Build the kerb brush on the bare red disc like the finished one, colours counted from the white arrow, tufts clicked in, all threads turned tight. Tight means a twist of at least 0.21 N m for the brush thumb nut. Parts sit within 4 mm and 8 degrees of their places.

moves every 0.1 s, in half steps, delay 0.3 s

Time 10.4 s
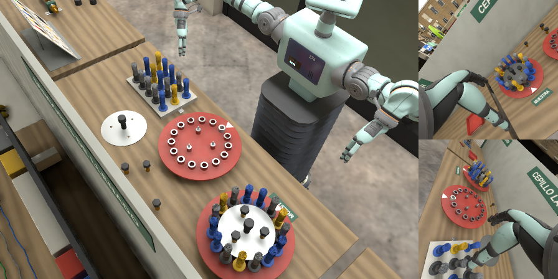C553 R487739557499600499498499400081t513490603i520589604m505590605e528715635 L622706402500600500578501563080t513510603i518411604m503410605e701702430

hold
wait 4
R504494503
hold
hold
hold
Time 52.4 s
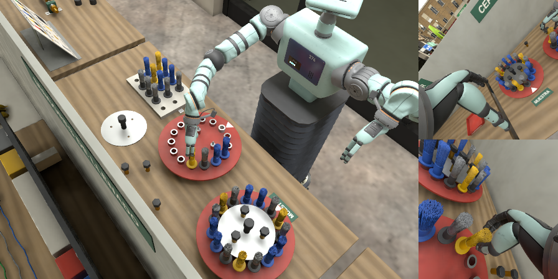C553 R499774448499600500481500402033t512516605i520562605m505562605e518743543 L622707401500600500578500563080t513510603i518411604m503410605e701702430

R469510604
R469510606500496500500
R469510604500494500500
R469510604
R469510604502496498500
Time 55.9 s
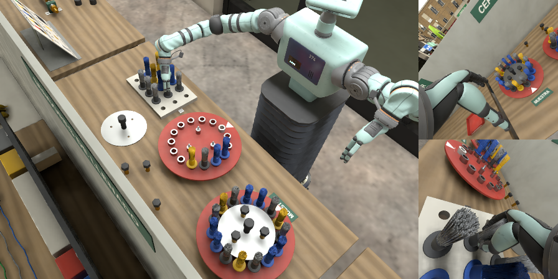C553 R466803557500600500498500400018t513526604i520557605m505556604e525755619 L622707402500600500578500563080t513510603i518411604m503410605e701702430

R504406499500498500500
R517416485498492500500m500492497
R530440469498484500500
R546464447500480500500
R561480432500480498500
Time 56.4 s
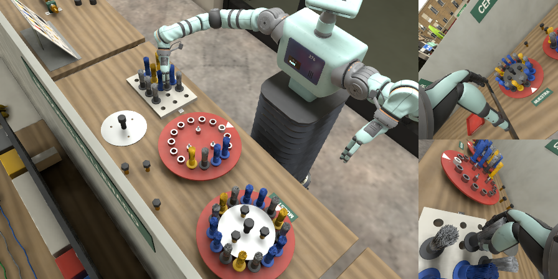C553 R466788557500600500498500400017t513526604i520556605m504556604e523747622 L622707402500600500578500563080t513510603i518411604m503410605e701702430

R568488425500478498500
R569488421498476500500
R569488421498476500500e485520459
R570488423500478500500
R570488423498478500500
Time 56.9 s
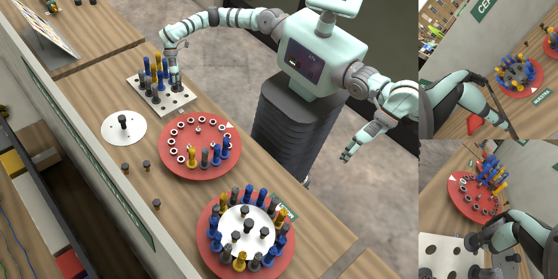C553 R479779541500600501516501401017t513526604i520556605m505556604e520744618 L622707402500600500578500563080t513510603i518411604m503410605e701702430

R569488423498478500500
R569488423498478500500
R569488423498476498500
R569488423500476498500
R568488425500478500500e492514421
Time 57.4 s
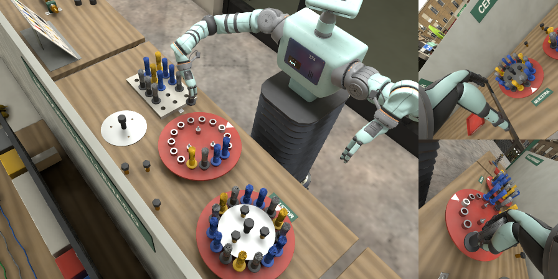C553 R500776517499600500539500408017t513526604i520556605m505556604e514748602 L622707402500600500578500563080t513510603i518411604m503410605e701702430

R568488425498478500500
R568488425498478500500i498491497
R568488425498478500500
R568488425498478500500
R566488428498478500500
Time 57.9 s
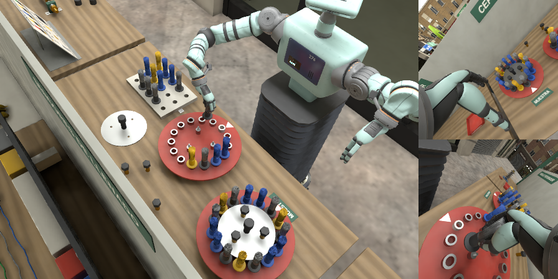C553 R519774496500600500558500419017t513526604i520556605m505556604e511750580 L622707401500600500578500563080t513510603i518411604m503410605e701702430

R561490434498480500500
R545492451498486500500
R528492470498490500500e514502458
R512494488
hold
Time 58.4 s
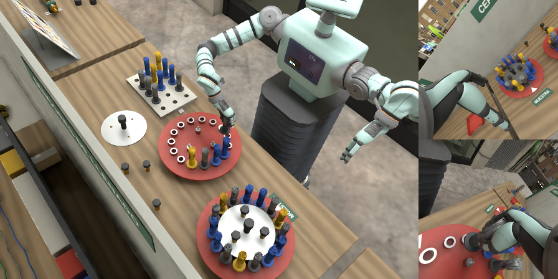C553 R535772477500600500572500431017t513526604i519556605m505555604e514749561 L622707401500600500578500563080t513510603i518411604m503410605e701702430

hold
R501496504
R501500504
R501524506t500516494
R501548508
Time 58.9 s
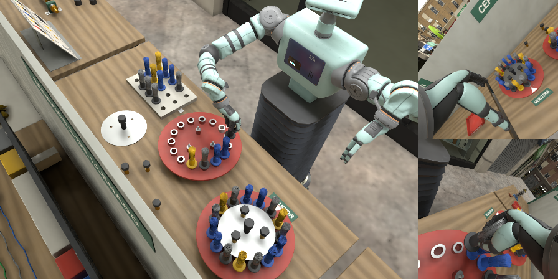C553 R538772472500600500575500434017t513526604i519556605m505555604e515749555 L622707402500600500578500563080t513510603i518411604m503410605e701702430

R499556506
R499554504
R499544504
R501534504
R502530502
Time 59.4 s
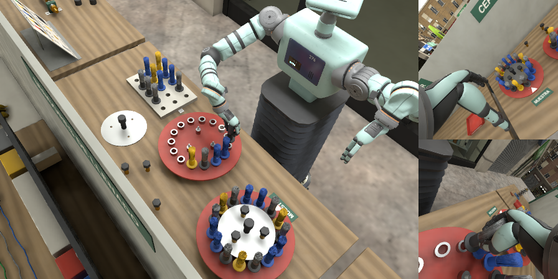C553 R538781473500600500575500434017t511526604i519556605m505556604e517755557 L622707401500600500578500563080t513510603i518411604m503410605e701702430

R498530502
R498526502
R499530504
R497530504t504518494i499493498m500493499
R495524505
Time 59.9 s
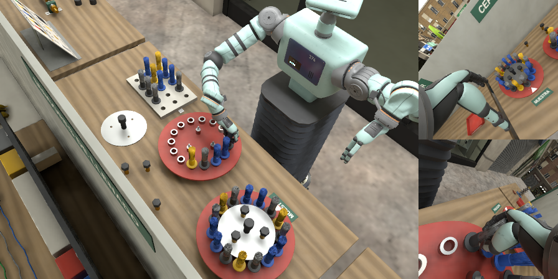C553 R538791473501600499575499434017t511525603i519555604m505555604e520760558 L622707401500600500578500563080t513510603i518411604m503410605e701702430

R497504506504500501500
R497488504
R499486504
hold
hold
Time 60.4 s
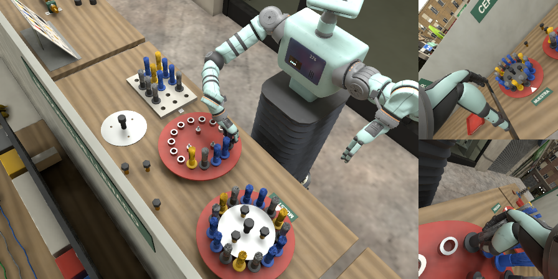C553 R538791473500600499575499434017t511525604i519554604m505555603e520760558 L622707401500600500578500563080t513510603i518411604m503410605e701702430

Rt502517495i499491498m500492497
Rt501513496i499493498m500494497
R501494504t501504499i500498499m500498499
R501498504t501500500i500501500m500501500
R501500504t501499500i500502500
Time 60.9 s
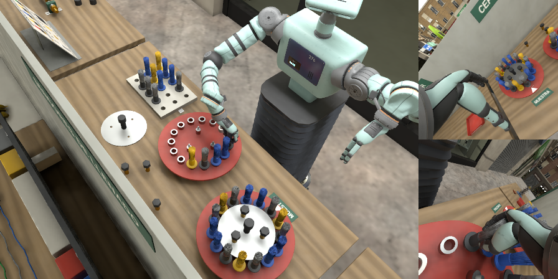C553 R538791473500600500575500434017t511525604i520555605m504555604e520760558 L622707401500600500578500563080t513510603i518411604m503410605e701702430

R499496504t500499499i500502500m500502500
R500474502t500498499i500503500m500503500e499492494
R500448502t500493500i500506500m500506500
R499424504500502500500t501492500
R497414508500506500500t501494501i500503501m501503501
R483430517500510500500
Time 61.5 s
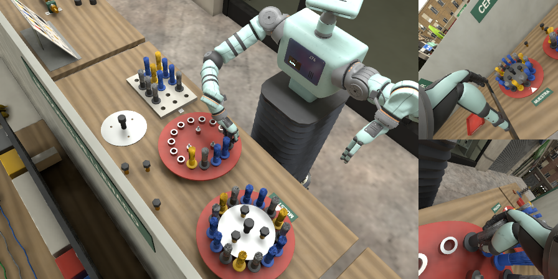C553 R538789473500600500575500434023t511523604i520558605m504558604e520759558 L622707401500600500578500563080t513510603i518411604m503410605e701702430

R466456533500514500500
R444482551500520500500
R428500564500526500500
R423508570500528498500e493510576
R421510569500526500500
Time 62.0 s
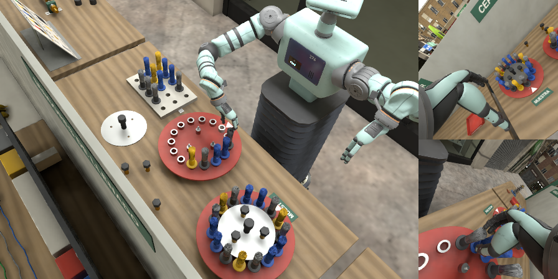C553 R534772476500600500570500429035t512515604i520563606m505563605e514749561 L622707401500600500578500563080t513510603i518411604m503410605e701702430

R421510569500526500500
R423510570502526500500
R423508570502526500500
R421508569500528500500
R421508569500528502500
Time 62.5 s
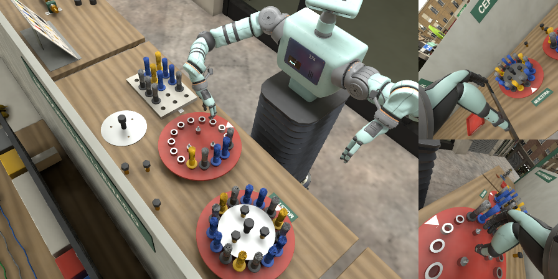C553 R513774494500600499550499413035t512515604i520563606m505563605e511750582 L622707402500600500578500563080t513510603i518411604m503410605e701702430

R423510570500526502500e510500548
R423510570502526500500e511500543
R423508568502528500500
R423508568500528502500
R423508568500526502500
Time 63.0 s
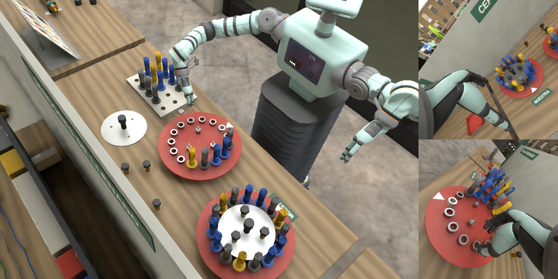C553 R489777515500600499524499403035t512515604i520563606m505563605e514749601 L622707402500600500578500563080t513510603i518411604m503410605e701702430

R423508570502526500500
R423508568502528500500
R425508566500526502500
R432508561500524502500
R449504546502518500500
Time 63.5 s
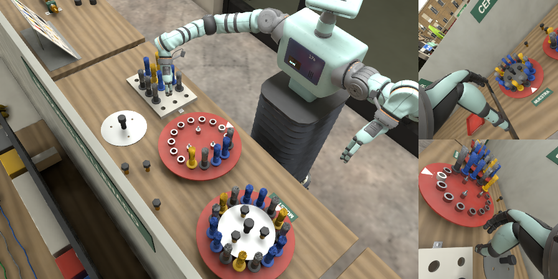C553 R469780531500600500501500400035t512515604i520563606m505563605e515747607 L622707402500600500578500563080t513510603i518411604m503410605e701702430

R466500529502512500500
R485498514500506502500
R497498504
hold
hold
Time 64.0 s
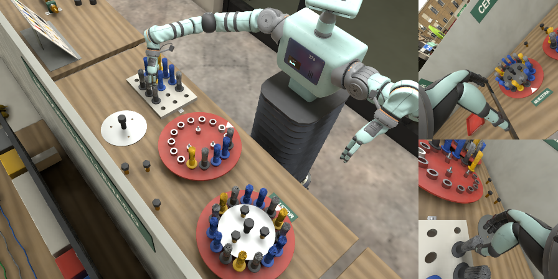C553 R453782545501600500482500402035t512515604i520563606m505563605e515745608 L622707402500600500578500563080t513510603i518411604m503410605e701702430

R504524501
R504552501
R502570500
R502576502t500504500i500495500m500497500
R502564502t500510500i500490500m500491500
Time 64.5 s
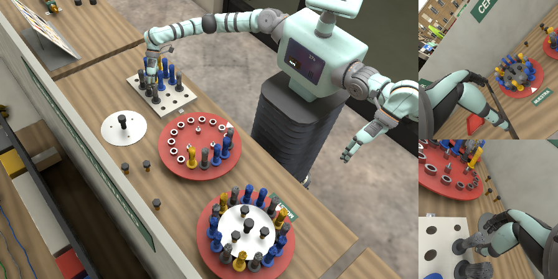C553 R453786546500600500481500402035t512515604i520563606m505563605e515746608 L622707402500600500578500563080t513510603i518411604m503410605e701702430

R502542500t500512500i500493500m500489500
R502520500t500505500i500492499m500494500
Rt501500499i500497499m500499499
Rt501507497i499494498m500497498
R502494502t502516495i498492497m500494497
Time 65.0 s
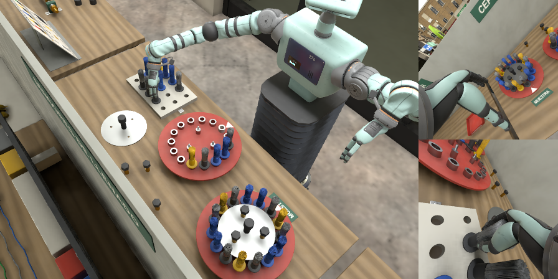C553 R452803546500600500481500402020t512523605i520555606m505555606e518755604 L622707402500600500578500563080t513510603i518411604m503410605e701702430

R502474502t502521494i498489497m500491497
R502446502t502520494
R502420500
R505404497m499491496
R509416481
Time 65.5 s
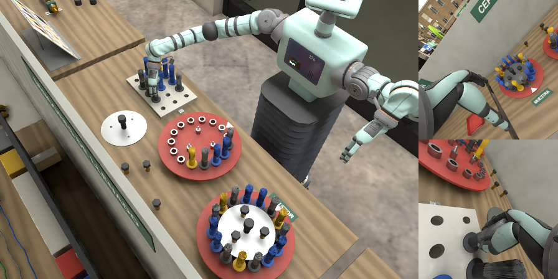C553 R452800546500600500481500402017t512524604i520554605m506554605e517754605 L622707402500600500578500563080t513510603i518411604m503410605e701702430

R517440462
R526462435
R533480415500500500500
R537488405
R539486405
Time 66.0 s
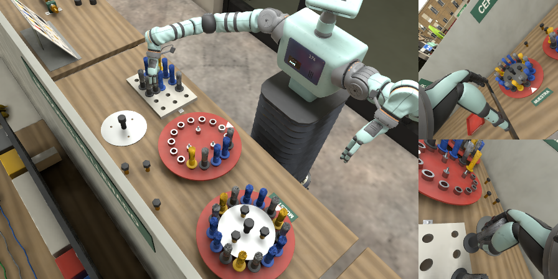C553 R455780540500600500481500402017t512524604i520554606m505554605e515745607 L622707402500600500578500563080t513510603i518411604m503410605e701702430

R539486405
R539488405
R539488405
R539486405
R539486407
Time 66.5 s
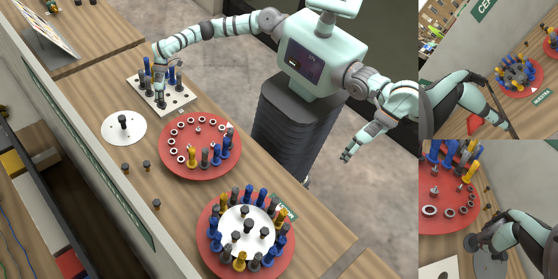C553 R466777511500600500481500402017t512524604i520554606m505554605e511746592 L622707402500600500578500563080t513510603i518411604m503410605e701702430

R537488407
R537488407
R539486407
R539486407
R539486407
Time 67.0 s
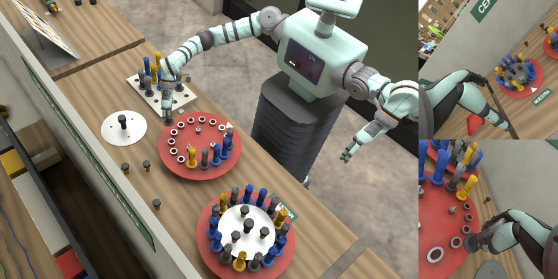C553 R475775487500600501481501402017t512524604i520554606m505554605e509745576 L622707402500600500578500563080t513510603i518411604m503410605e701702430

R536488411
R533488418
R525490439
R516492464
R507494485
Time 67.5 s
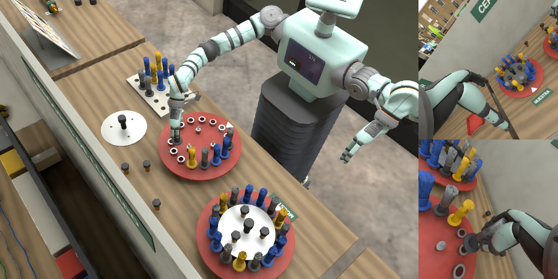C553 R485773461500600501481501402017t512524604i520554606m505554605e513742553 L622707401500600500578500563080t513510603i518411604m503410605e701702430

hold
hold
hold
hold
hold
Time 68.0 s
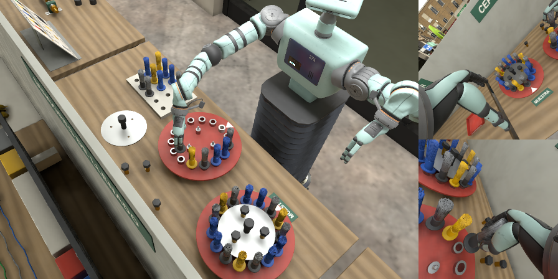C553 R488772453500600500481500402017t512524604i520554606m505554605e517739543 L622707401500600500578500563080t513510603i518411604m503410605e701702430

R501496504
R501496506
hold
hold
hold
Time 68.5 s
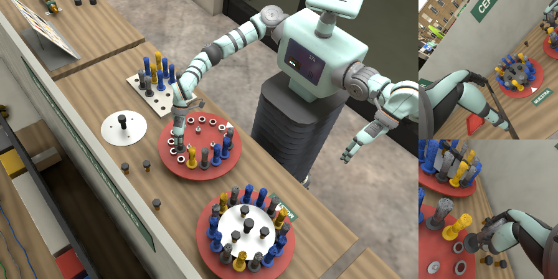C553 R488772453500600500481500402017t512524604i520554606m505554605e517739544 L622707401500600500578500563080t513510603i518411604m503410605e701702430

hold
R504522503
R504550501
R502558500
R502554502i498489496m500492497
R501542504
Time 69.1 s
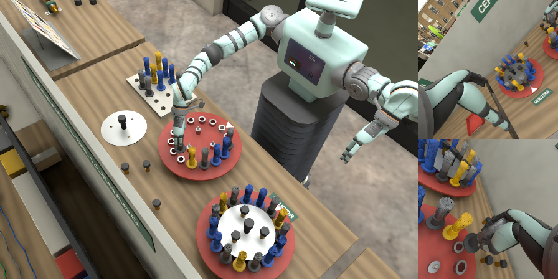C553 R488774453500600500481500402017t512524604i520554606m505554605e517740544 L622707401500600500578500563080t513510603i518411604m503410605e701702430

R501532504
R501530504
R499528506
R499526506
R499532506
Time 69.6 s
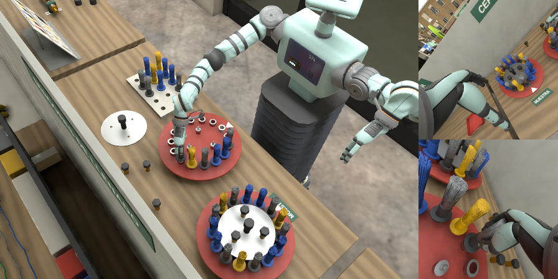C553 R488789453500600500481500402017t512524604i520554605m505554605e520747543 L622707401500600500578500563080t513510603i518411604m503410605e701702430

R499530506
R499526506
R499508504
R499492506
R499490504
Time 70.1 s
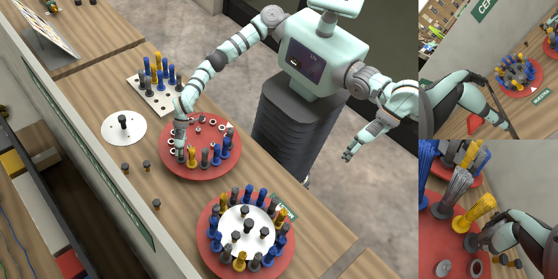C553 R488791453499600498481498402017t512524604i520553605m505554603e521748542 L623707402499600500578501563080t513510603i518411604m503410605e701702430

hold
R501490506
hold
R501494504t501515496i499492498m499494498
R501496504t500505499i500497499m500498499
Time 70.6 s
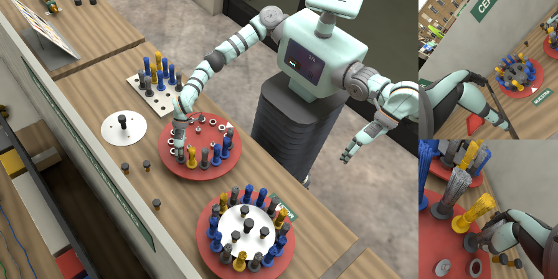C553 R488791453500600500481500402017t512523604i520553605m506553605e520748543 L622707401500600500578500563080t513510603i518411604m503410605e701702430

R501498504t500499500i500501500m500501500
R499500504t500499500
R499496504t500498500i499502500m500502500
R501474504t500498500i500502500m500502500
R501446504t500494500i500506500m500506500
R498424512t500494500i500507500m500507500
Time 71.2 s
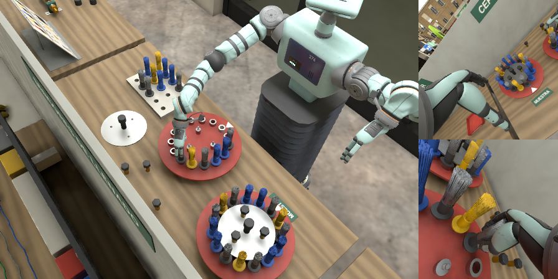C553 R488791453500600500481500402021t512522605i520555605m505555605e520748543 L622707401500600500578500563080t513510603i518411604m503410605e701702430

R493414525
R485434552
R476462579t501499500
R470488598i499493499
R469500606i500498500
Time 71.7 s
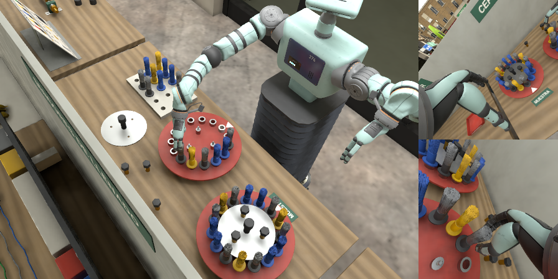C553 R487777455500600500481500402036t512516605i520566606m505563605e517743546 L622707401500600500578500563080t513510603i518411604m503410605e701702430

R467508606
R467510604
R469508604
R469508604
R467508604
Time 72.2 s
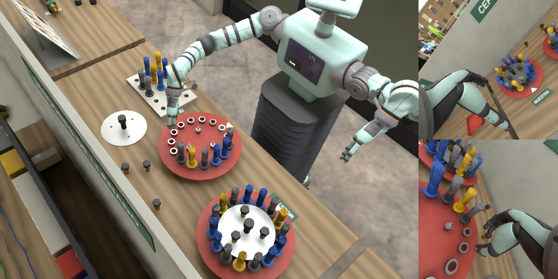C553 R479773480499600500481499402035t513515605i520563606m505563605e510745569 L622707402500600500578500563080t513510603i518411604m503410605e701702430

R467508604
R469508604
R470506602
R468506602
R468508602
